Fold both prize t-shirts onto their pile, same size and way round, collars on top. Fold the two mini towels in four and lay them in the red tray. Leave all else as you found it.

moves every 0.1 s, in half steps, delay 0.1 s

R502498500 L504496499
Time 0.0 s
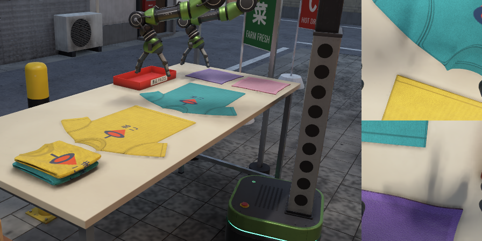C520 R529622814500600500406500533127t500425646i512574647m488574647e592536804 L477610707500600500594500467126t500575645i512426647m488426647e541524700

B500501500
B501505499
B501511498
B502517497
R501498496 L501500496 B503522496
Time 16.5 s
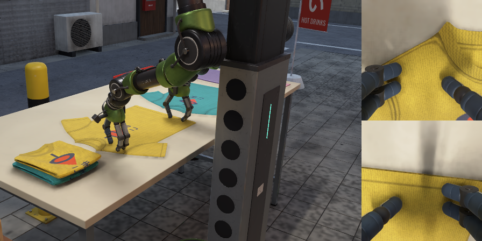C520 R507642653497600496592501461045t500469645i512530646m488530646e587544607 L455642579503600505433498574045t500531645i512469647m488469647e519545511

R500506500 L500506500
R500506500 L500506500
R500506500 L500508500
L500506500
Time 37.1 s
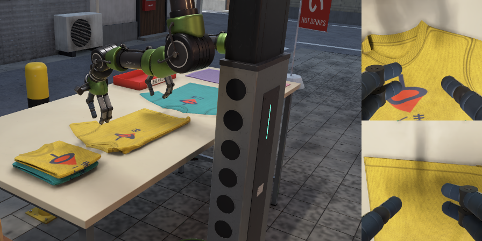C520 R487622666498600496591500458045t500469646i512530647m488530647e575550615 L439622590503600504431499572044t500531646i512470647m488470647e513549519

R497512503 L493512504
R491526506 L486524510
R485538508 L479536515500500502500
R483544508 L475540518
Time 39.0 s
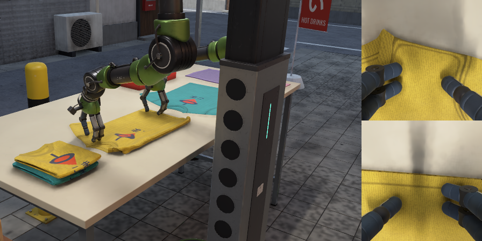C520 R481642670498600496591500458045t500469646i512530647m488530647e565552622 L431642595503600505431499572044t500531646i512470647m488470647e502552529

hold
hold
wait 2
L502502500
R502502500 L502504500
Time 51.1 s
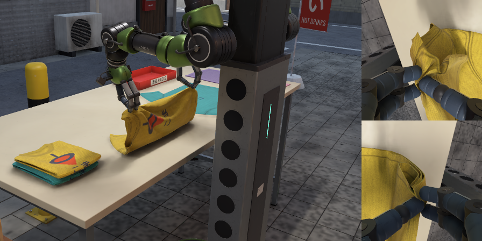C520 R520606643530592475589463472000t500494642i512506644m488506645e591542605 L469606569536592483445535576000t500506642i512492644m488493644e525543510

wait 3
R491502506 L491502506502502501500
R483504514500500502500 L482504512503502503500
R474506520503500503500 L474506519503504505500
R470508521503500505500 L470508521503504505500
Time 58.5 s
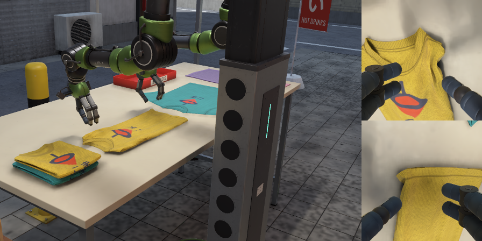C520 R479628670527594477590467472046t500468645i512531647m488530647e551553631 L429628596531594486445530578045t500532646i512469647m488469647e489553540

R479482462497466505500 L553484514505534505500t500501500
R478482458497462505500t500498500i500502500m500502500 L555482514508536506500t500502500i500498500m500498500
R478482458497462507500 L559484515508538506500
R475484456497460507500t500498500i500502500m500502500 L559484517508538508500t500502500i500498500m500498500
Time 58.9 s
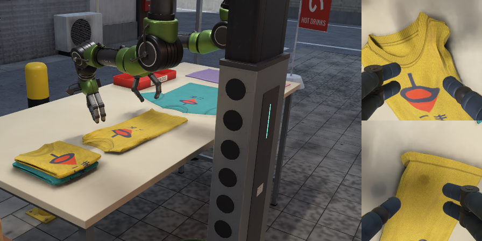C520 R475626664528594482595470492049t500467645i512532647m488532647e551553631 L438626599524596483461525588048t500533646i512468647m488468647e494553535

R475484456498460509500 L561486516508540508500
R475486455496458509500t500499500i500502500m500502500 L563486516508540508500m500498500
R475486455496458509500t500499500 L563486516510542506500t500501500i500499500
R474488453496458509500t500498500 L565486515510542506500t500502500i500498500
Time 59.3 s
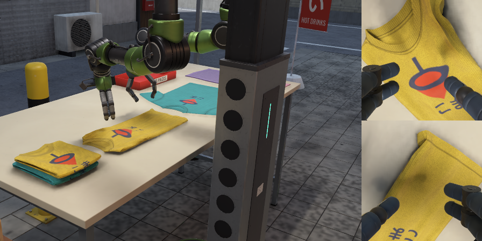C520 R472624658528595487596474513051t500466645i512533647m488533647e550553631 L446624602516597483479521596050t500534646i512467646m488467647e498553531

R474488453496458511500i500501500 L566488517510542508500m500499500
R474490453496458511500i500502500m500502500 L568490517510542508500m500498500
R474490453497458513500t500499500 L568490517512542507500i500499500
R474490453495458514500t500499500i500502500 L566492517512542507500t500501500i500498500m500498500
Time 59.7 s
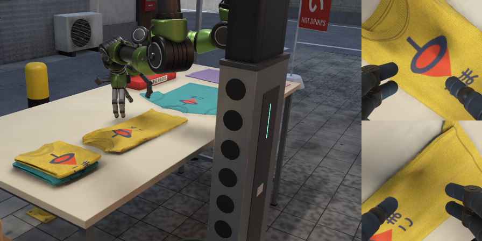C520 R467622650525597492591480537054t500464645i512535646m488535647e550553631 L457622605507599485503515599053t500536645i512465646m488465647e500552525

R475492455495460514500 L565494515512540507500
R475494456495460514500t500498500m500502500 L565494515512540505500t500502500
R475496456495460514500i500501500 L565494515512540505500m500499500
R478496458495462515500t500498500i500502500 L563496516514540505500t500502500i500498500m500498500
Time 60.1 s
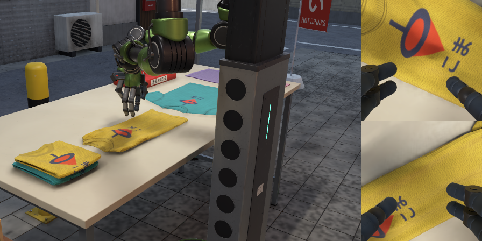C520 R462621642518598495579489560057t500462645i512536646m488536647e548553631 L469621608499600492529508595056t500537645i512464646m488464647e501551518

R478496458495462515500 L561498516514538507500
R480498459495464515500t500498500i500502500m500502500 L561498514514536505500t500502500m500498500
R481498461495466515500t500499500 L559500513512534505500
R481500463495468514500m500501500 L554500512512532505500t500501500
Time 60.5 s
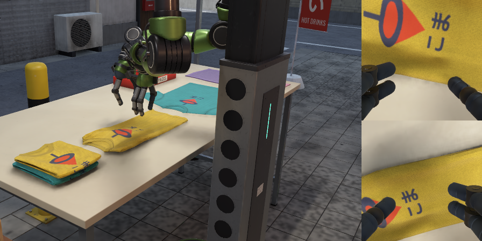C520 R458620636511599496566496575060t500461645i512538646m488538647e547553631 L478621611495600499546503589059t500539645i512462646m488462647e500550515

R488500474498478509500 L539500509509524504500
hold
L506500501502504500500
hold
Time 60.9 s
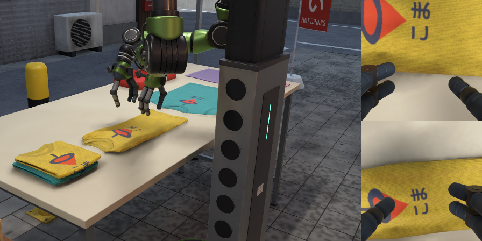C520 R456621632507600496557500582061t500461645i512538646m488538647e546553631 L484621612493600505557500582060t500539645i512462646m488462647e498550513

hold
hold
R502514500 L502514500
R502530500 L502530500
R504550499 L500550500
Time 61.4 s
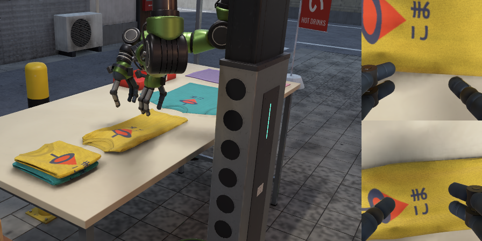C520 R456621632507600496557500582061t500461645i512538646m488538647e546553631 L484621612493600504557500582060t500539645i512462646m488462647e498550513

R504560499 L499560502
R504566499499500502500 L499566502500498500500
R504568499 L499566502
R504562499 L500562500
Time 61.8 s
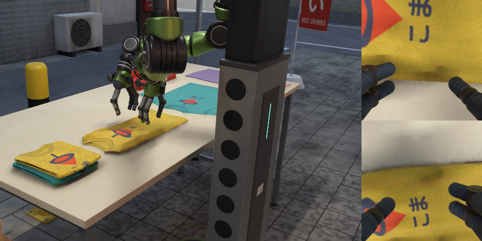C520 R456631632507600495557500582061t500461645i512538646m488538647e544553631 L483631613493600504557500582060t500539645i512462646m488462647e497550516

R504550499 L500552500
R501530498 L500532500
hold
R501504498
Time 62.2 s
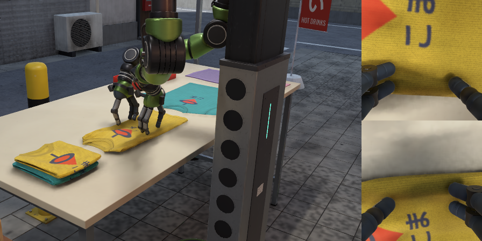C520 R456640632506600495557501582061t500461645i512538646m488538647e541552632 L483640613493600504557500582060t500539645i512462646m488462647e497551519

hold
R502500500
hold
L502500500
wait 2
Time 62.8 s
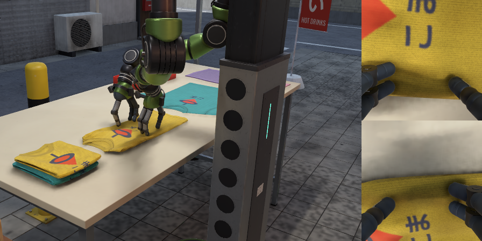C520 R456641632506600495557501582061t500461645i512538646m488538647e541552632 L483640613493600504557500582060t500539645i512462646m488462647e497551519

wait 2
R500502500 L502500500
R500504500 L502502500
R500506500 L502506500
R502506500 L502506500
R504508499 L502506500
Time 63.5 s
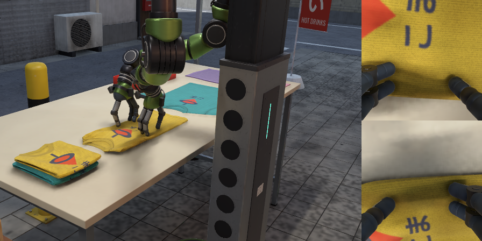C520 R456641632506600495557501582061t500461645i512538646m488538647e540552632 L483641613493600504557500583060t500539645i512462646m488462647e496551519

R504508499 L500506500
R504508499 L500508500
R502506500 L500508500
R502506500 L500508500
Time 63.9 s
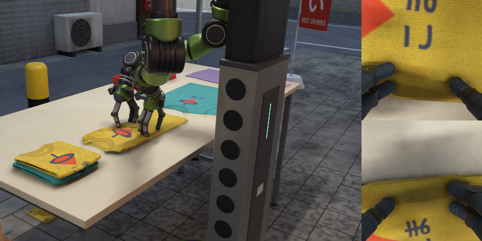C520 R456643632506600495557501582061t500461645i512538646m488538647e540552632 L483642613493600504557500582060t500539645i512462646m488462647e496551520

Rt500501500i500499500m500499500 L500508500t500499500i500501500m500501500
Rt500504500i500497500m500497500 L500506500t500496500i500503500m500503500
Rt500510499i500493500m500493499 Lt500490499i500508500m500508500
R502506500t500515497i500488499m500488498 L502504500t500484497i500512499m500513499
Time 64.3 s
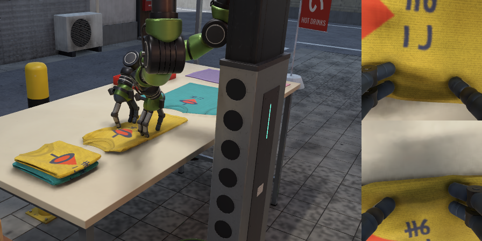C520 R456643632506600495557500582058t500463645i512537646m488537647e540552632 L483643613493600504556501583058t500538645i512463646m488462646e496551520

Rt500513498i500489499 Lt500485497i500512498m500513499
Rt500510498i500490499m500490499 L501504498t500488498i500511498m500512499
Rt500504500i500494500m500495500 Lt500495500
Rt500501501m500497501 Lt500499501i500503501m500504501
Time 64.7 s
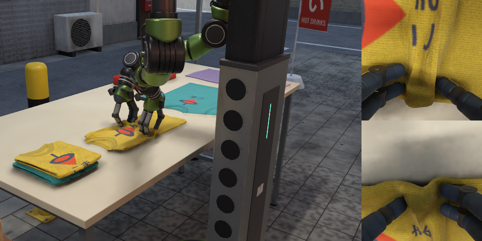C520 R456643632506600495557500582034t500476643i512527645m488526645e540552632 L483643613493600504557501582031t500523643i512475645m488474645e496551520

Ri500498501 L502504500
R501504498t500499501m500500501 Lt500501501m500500501
Rt500498501i500500501 Lt500502501
Rt500497501i500501501m500501501 Lt500503501i500499500m500499501
Rt500495501i500503501m500503500 Lt500506502i500496501m500496502
Rt500492502i500506502m500506501 Lt500509502i500492501m500493502
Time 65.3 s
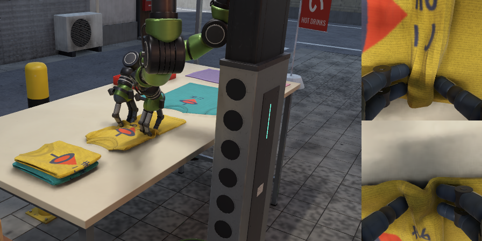C520 R456643632506600495557500582032t500476644i512524645m488524646e540552632 L483643613493600504557501582028t500523644i512477646m488477645e496551520

Rt500493501m500506501 Lt500509501i500492501m500492501
Rt500493501i500507502m500506501 Lt500508501i500492501m500492501
Ri500507502m500506501 Lt500506500m500492501
Rt500495501i500508502 Lt500505500i500495500m500493501
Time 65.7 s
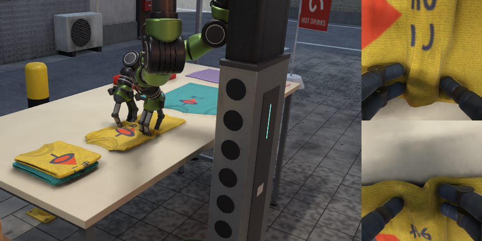C520 R456643631506600495557501582040t500470645i512526646m488528646e540552632 L483643613493600504557500582041t500530645i512471646m488473646e496551520

R504504501t500498500i500505501m500502500 Lt500503500i500498500m500495501
Rt500503500i500500501m500498500 Lt500497500i500503500m500501501
Rt500509498i500494499m500494499 Lt500488498i500510499m500508500
R504506499t500515496i500490498m500489498 Lt500480495i500515497m500514498
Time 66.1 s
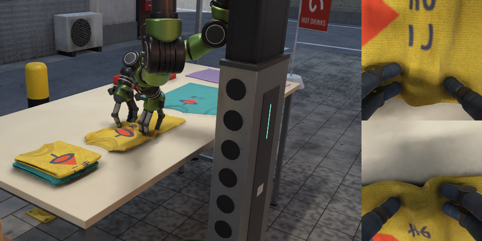C520 R456643632506600495557501582045t500468646i512528646m488530646e540552632 L483643613493600504556500583046t500533645i512469646m488470646e496551520

Rt500515496i500488498m500488498 Lt500479493i500516495m500516496
Rt500514496i500488498m500488498 Lt500484495i500514497m500514497
Rt500507499i500492499 Lt500494499i500507499m500507499
Rt500502501i500497500m500497500 Lt500501503i500502502m500502502
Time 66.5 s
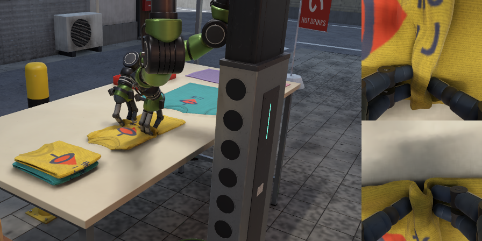C520 R456643632506600495557500582017t500484642i512517644m488518644e540552632 L483643613493600504557501582010t500512639i512485643m488485643e496552520

R502504500t500498502i500500501m500500501 L501504498t500503503i500499502m500500502
Rt500497502i500501502 Lt500503503m500499502
Rt500497502i500501502m500502501 Lt500503502i500499501
R502506500t500496502i500502502 Lt500503502i500498501m500498502
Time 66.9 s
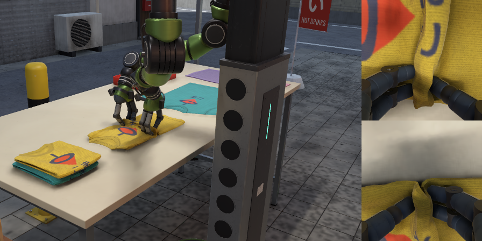C520 R456643632506600495557501582013t500485643i512514644m488515645e540552632 L483643613493600504557500582011t500515643i512486645m488486644e496551520

Rm500502502
R502506500t500497502i500503502m500503502 Lt500503501i500498501m500497501
Rt500495502i500506502m500505502 L500506498t500505501i500495501m500494501
R502504500t500493501i500508502m500507501 Lt500508502i500493502m500492502
Rt500493501i500509502m500507501 Lt500508502i500492501m500491502
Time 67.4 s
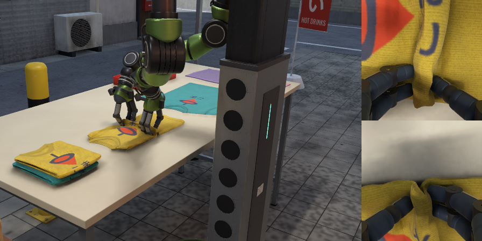C520 R456643631506600495557501582017t500482644i512515645m488517646e540552632 L483643613493600504557500582016t500517644i512484645m488485644e496551520

Rt500493501i500509502m500507501 Lt500508501i500493501m500491502
Rt500495501i500509502m500506501 L501506498t500507501i500493501m500492502
Rt500495501i500508502m500505501 Lt500507501m500492502
Rt500497501i500506502m500503501 Lt500505502m500494503
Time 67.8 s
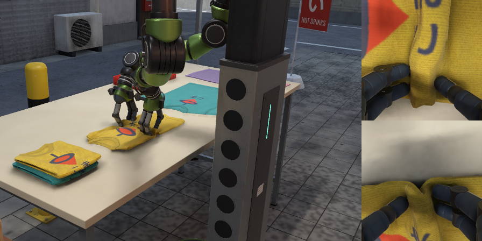C520 R456643631506600495557501582029t500476645i512520646m488523646e540552632 L483643613493600505557500582028t500523645i512477646m488479645e496551520

Rt500503500i500500501m500499500 Lt500498500i500502500m500500501
Rt500512497i500493499m500492498 L501506496t500488497i500509498m500507499
Rt500519493i500487496m500486496 L501506496t500480492i500516495m500514496
Rt500518492i500485495m500485495 Lt500480492i500516495m500515495
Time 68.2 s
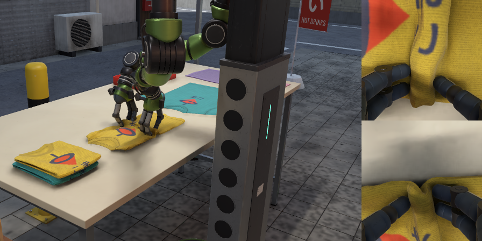C520 R456643632506600495557501582020t500482644i512518645m488519645e540552632 L483643613493600504557500582020t500518644i512481645m488481645e496551520

R502502500t500514494i500488496m500487496 Lt500485494i500513496m500513496
Rt500507499i500493499m500493499 Lt500491497i500508498m500508498
R502502500t500504500i500496500m500496500 L502504500t500494499i500506499m500507499
R502504500t500502500i500497500m500497500 Lt500495499i500505499m500505499
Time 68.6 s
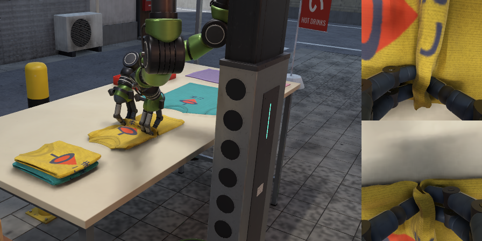C520 R456643632506600495557501582004t500491641i512511644m488512644e540552632 L483643613493600504557500582006t500511641i512488644m488487644e496551520

R502506500t500500501i500498500m500498500 Lt500498500i500503500m500503500
Rt500498502i500500501m500500501 Lt500500501i500501500m500501501
Rt500497502i500501501m500501501 L500506500t500502501i500500501m500500501
Rt500497502i500502502m500502501 Lt500502502i500499501m500499502
Ri500501501 Lt500498500i500502500m500502501
Lt500495499i500504499m500504500
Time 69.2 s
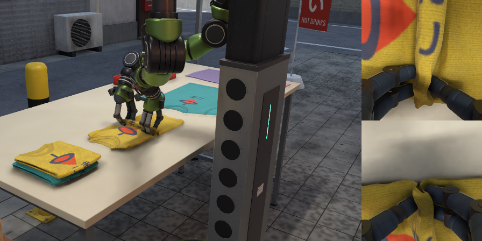C520 R456643632506600495557501582007t500488643i512511644m488512645e540552632 L483643613493600504557500582009t500513643i512487645m488487645e496551521

R502506500t500503499i500497500m500497500 L501506498t500488495i500510496m500510497
Rt500509496i500493498m500492498 Lt500485493i500512495m500512496
Rt500512495i500490497m500490497 L501504498
Lt500487494i500511496
Rt500514493i500488495m500489495 Lt500485493i500513495m500513495
Rt500515493m500488495 L502506500
R502504500i500487495
hold
R502504500
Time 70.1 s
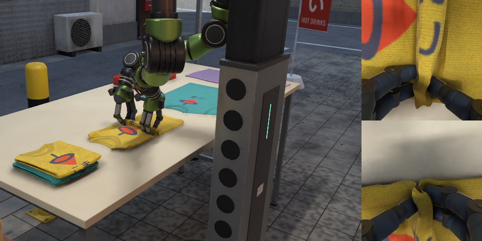C520 R456643632506600495557501582002t500490642i512509644m488510644e540552632 L483643613493600504557500582005t500511643i512489645m488488644e496551520

R502506500t500515493
Rm500488495
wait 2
R502496500 L500494498
R502484500 L500484498
R502472500 L501472498
R502462500 L502462500m500513495
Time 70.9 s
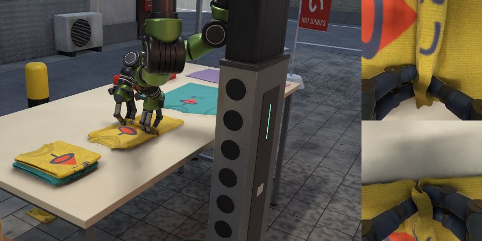C520 R456642632506600495557501582002t500490643i512509644m488510644e540552632 L483642613493600504557500583005t500511643i512489645m488489645e496551520

R503454497 L504454499
R503448497 L502448500
R501442498500498500500 L501442498
R502436500 L502438500
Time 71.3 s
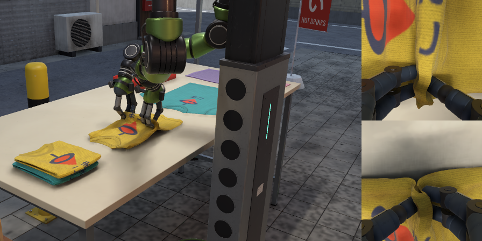C520 R456634631506600495557501582002t500490643i512509644m488510644e543553632 L483634613493600504557500582005t500511643i512489645m488489645e497551517

R500432500 L502434500
R502430500 L502430500
R500426500 L501426498
R502424500 L501424498
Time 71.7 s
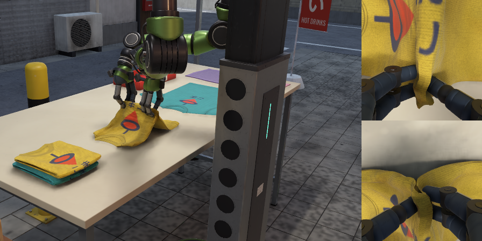C520 R456622632506600495556501583002t500490643i512509644m488510644e546553631 L483621613493600504557500583005t500511643i512489645m488489645e498550514

R501422498 L501422498
R503422497501500498500 L502422500
R501422498 L502422500
R502422500 L502422500
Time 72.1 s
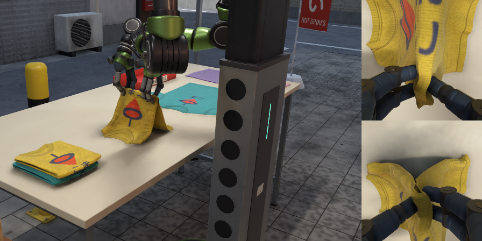C520 R456608631506600496556500583002t500490643i512509644m488510644e547553631 L483608613493600504556500583005t500511643i512489645m488489645e498550512

R502422500 L502424500500500498500
R502424500 L501426498
R502428500 L501430498
R502432500 L501434498
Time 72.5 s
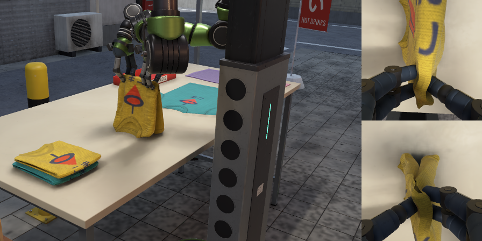C520 R456597631507600496556500583002t500490643i512509644m488510644e547553631 L483597613494600504556500583005t500511643i512489645m488489645e498550513

R501438498 L502438500
R501442498 L502442500
R501448498 L502448500
R502452500 L502452500
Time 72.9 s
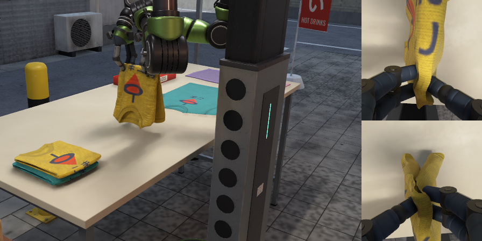C520 R456587631507600496556500583002t500490643i512509644m488510644e545553631 L483586613494600504556500583005t500511643i512489645m488489645e498550514

R502458500 L502458500
R502466500 L502466500
R502476500 L504478499
hold
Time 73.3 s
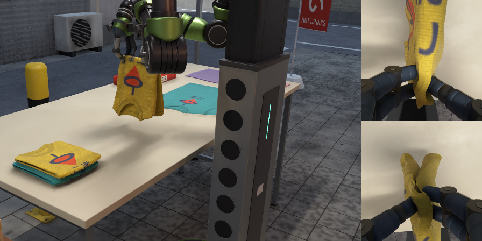C520 R456579631507600496556500583002t500490643i512509644m488510644e542552632 L483579613494600504556500583005t500511643i512489645m488489645e497551517

hold
hold
hold
hold
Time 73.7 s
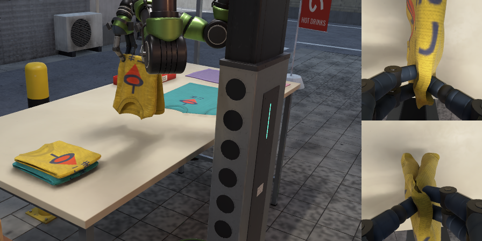C520 R456579631507600496556500583002t500490643i512509644m488510644e542552632 L483579613494600504556500583005t500511643i512489645m488489645e497551517

hold
hold
B498502500
B492507500
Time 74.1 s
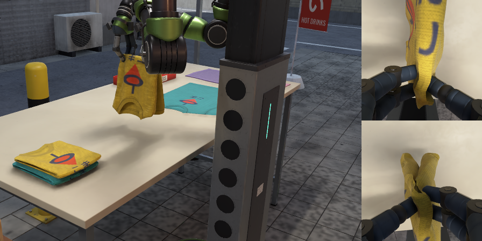C520 R456579631507600496556500583002t500490643i512509644m488510644e542552632 L483579613494600504556500583005t500511643i512489645m488489645e497551517

B483516500
B474524500
B466532500
B459538500
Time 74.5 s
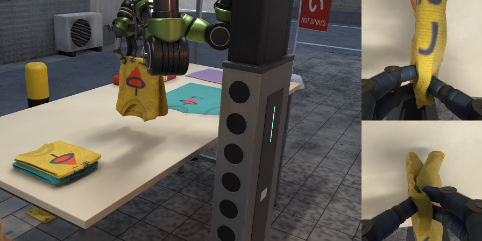C520 R459579622507600495556500583002t500490643i512509644m488510644e544553624 L485579604494600504557500583005t500511643i512489645m488489645e499551509

B454543500
L499500496 B452546501
B451547501
B451546500
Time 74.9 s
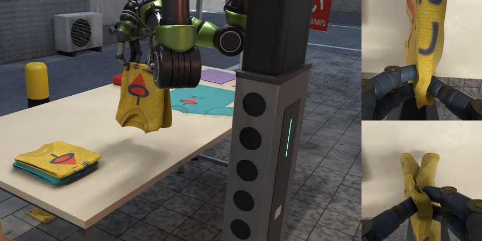C520 R465579592507600496556500583002t500490643i512509644m488510644e551552592 L492579573494600504556500583005t500511643i512489645m488489645e506551477

B453544500
B457540500
B462535500
B469529500
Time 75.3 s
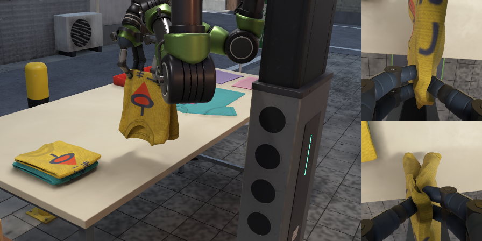C520 R471579567507600496556499583002t500490643i512509644m488510644e557552568 L498579548494600504556500583005t500511643i512489645m488489645e512551453

B477521501
B487513500
hold
hold
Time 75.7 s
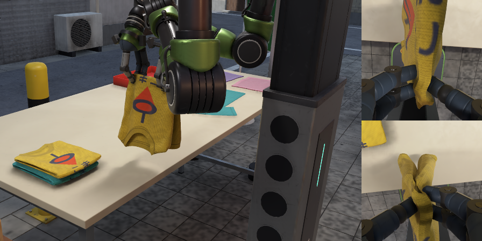C520 R473579558507600496556499583002t500490643i512509644m488510644e559552559 L500579539494600505556500583005t500511643i512489645m488489645e514551445

hold
hold
hold
R504498493500500500500
